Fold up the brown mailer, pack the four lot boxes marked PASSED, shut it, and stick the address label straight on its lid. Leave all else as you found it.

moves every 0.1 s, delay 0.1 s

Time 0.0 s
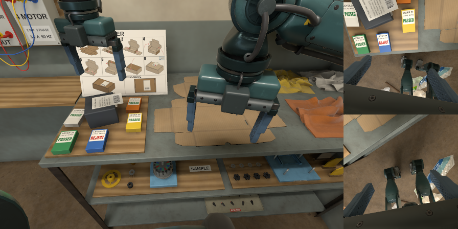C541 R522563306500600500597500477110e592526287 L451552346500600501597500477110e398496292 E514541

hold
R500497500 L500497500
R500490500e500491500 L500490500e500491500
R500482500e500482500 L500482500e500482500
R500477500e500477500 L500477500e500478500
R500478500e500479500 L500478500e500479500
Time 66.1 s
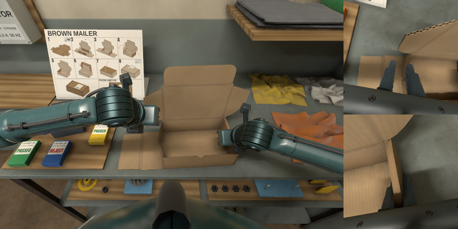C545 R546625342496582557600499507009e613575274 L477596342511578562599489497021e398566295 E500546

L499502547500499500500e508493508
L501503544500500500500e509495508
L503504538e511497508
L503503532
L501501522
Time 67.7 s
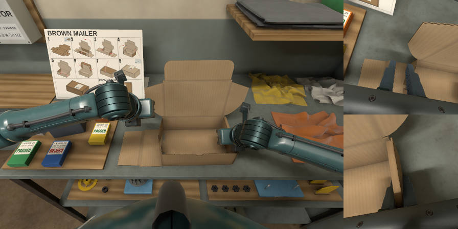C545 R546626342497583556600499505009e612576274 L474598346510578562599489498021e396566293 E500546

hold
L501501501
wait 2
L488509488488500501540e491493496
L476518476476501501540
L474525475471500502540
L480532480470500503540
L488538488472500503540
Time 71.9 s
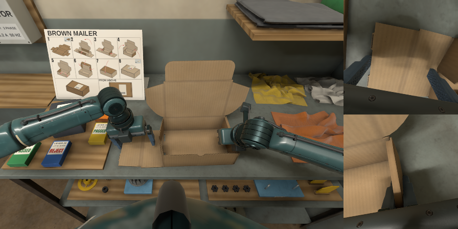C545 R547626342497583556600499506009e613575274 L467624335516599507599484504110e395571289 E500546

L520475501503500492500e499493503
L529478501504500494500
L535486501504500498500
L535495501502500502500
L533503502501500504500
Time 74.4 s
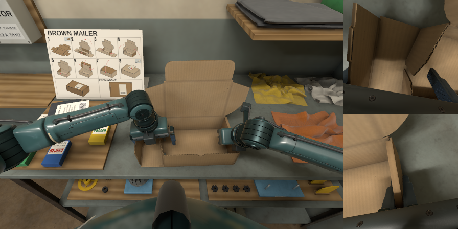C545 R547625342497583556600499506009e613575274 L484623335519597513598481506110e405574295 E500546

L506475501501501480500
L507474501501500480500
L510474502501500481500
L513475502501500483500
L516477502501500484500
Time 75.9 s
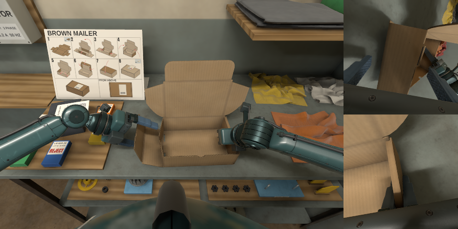C545 R547626342497583556600499506009e613575274 L479613334580558516558419503109e385581270 E500546

hold
hold
L500500501
hold
hold
L506493501500500498500
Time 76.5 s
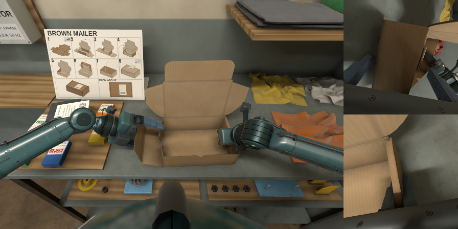C545 R547626342497583556600499506009e613575274 L481614334581557516557418503109e385581271 E500546

L512486500500500496500
L516482501500499493500
L519482501501500491500
L519485501501500491500
L517489502500500491500
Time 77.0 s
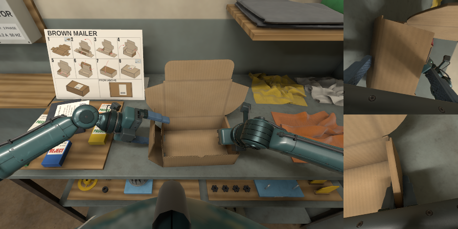C545 R547626342497583556600499506009e613575274 L489605335587546517547412502110e388584272 E500546

L513494502500500492500
L509497501500500494500
hold
L502500501
hold
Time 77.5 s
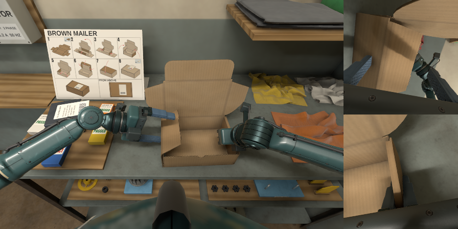C545 R547626342497583556600499506009e613575274 L493603335590539517539408502110e390586272 E500546

hold
L498505500500500499460
L495510500500500499460
L494511501500499500460
L496509502501498501460
L499509502501496505466
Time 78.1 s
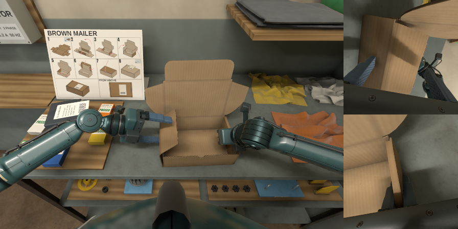C545 R547626342497583556600499506009e613575274 L491606335590539518539408502087e390587270 E500546

L500510502502494510500
L502510503503494517500
L504510503504494523500
L505509505504493526500
L504509506505493527500
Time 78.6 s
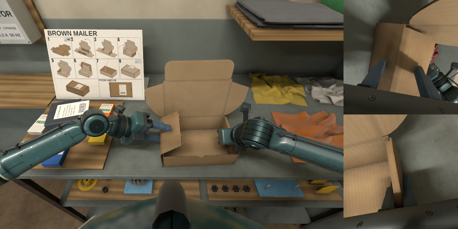C545 R547626342497583556600499506009e613575274 L492611336573562529564423502058e391583277 E500546

L503509507507493528500
L503510507508493529500
L503511508508494528500
L502510508507496525500
L500506505504498515500
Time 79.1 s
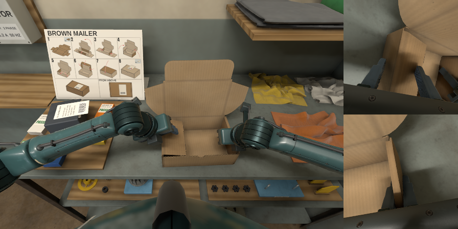C545 R547626342497583556600499506009e613575274 L494616339530584546593464505058e408582292 E500546

L500503502
L499502500500500501500
L500502500
hold
L499503501500500502460
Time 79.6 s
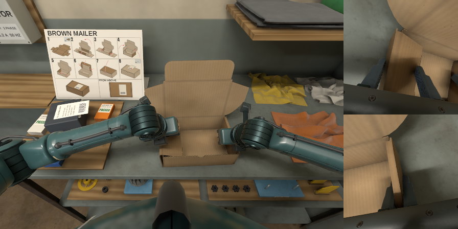C545 R547626342497583556600499506009e613575274 L494616339522585549596472505058e410582293 E500546

L495508502503499509460e507497506
L491513502506498517460e514496509
L488515503507498519460
L488514504506499517468
L493510503503499510500
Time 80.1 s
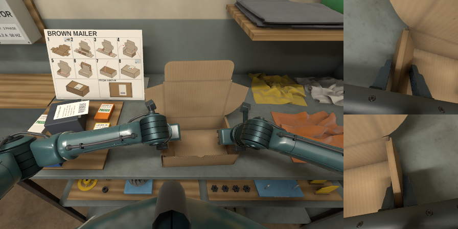C545 R547626342497583556600499506009e612575274 L490621340502583556600494506026e416582296 E500546

L497506501
L498505501500500502500
L500504501
hold
L500504501499499500497
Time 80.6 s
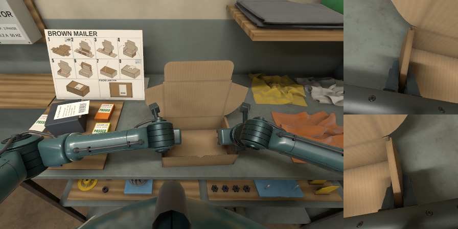C545 R547626342497583556600499506009e612575274 L489622340497582558600500506009e417582296 E500546

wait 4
L500508501
L500513501
L500518501
L500523501
L500525501499499500507
L499525501498499500507
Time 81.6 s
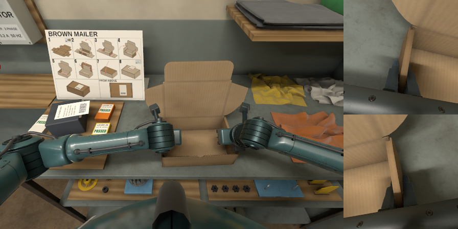C545 R547626343497583556600499506009e612575275 L489624341497581558600500506010e417583296 E500546

hold
L499517502
hold
hold
R501492494500500500540 L500513502
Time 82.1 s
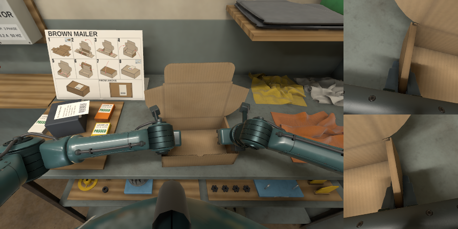C545 R547626343497583556600499506009e612575275 L489625341497582557600500506010e417583296 E500546

R502475488498500500540e509486499 L500510502
R501460486498500501540e510480501 L498509502
R504460487495501502536
R508466493490507510500
R513472499485514519500
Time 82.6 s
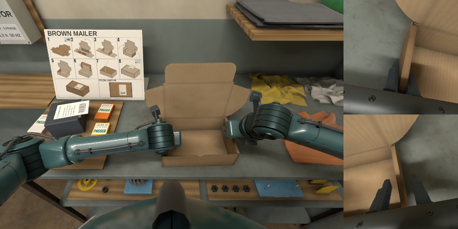C545 R549609335495588548600505501047e617567274 L489625340497583556600500505010e417583295 E500546

R517480505482520525500
R518486509480522529500
R519490511479523530500
R519489512480524530500
R518489513480524530500
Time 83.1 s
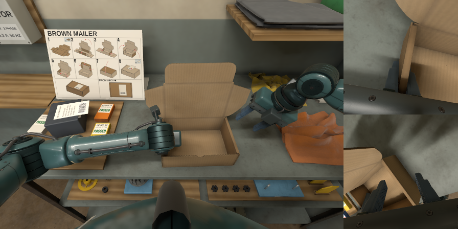C545 R559600340461589523576545454056e623561267 L489625340497583556600500505010e417583295 E500546

R518488514480524531500
R516488519481525530500
R515488526483525527500
R508491538488524518500e492505515
R501494550494522509500
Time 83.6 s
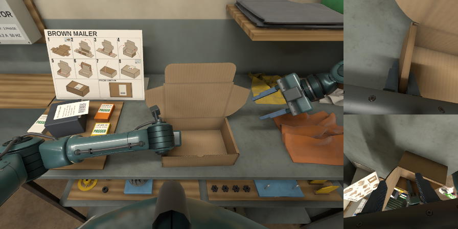C545 R567593353431569523520549415056e622563268 L489625340497583556600500505010e416583295 E500546

R493496555498520503500
R488497551500517501500
R491499532501510499500
R496500512
hold
